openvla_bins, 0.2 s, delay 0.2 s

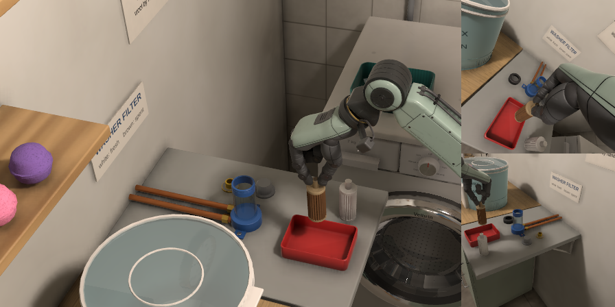R 162 47 1478, 7 76 65, -93 -19 32, 0, tips 16 43 148, 22 67 150, 8 54 76, -13 52 67. Base. Camera 1198, -8 -76 -65

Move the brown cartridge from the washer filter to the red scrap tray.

129 132 131 128 128 128 0 128 128 128 128 128 128 128 128 128 128 128 128 128 128 128
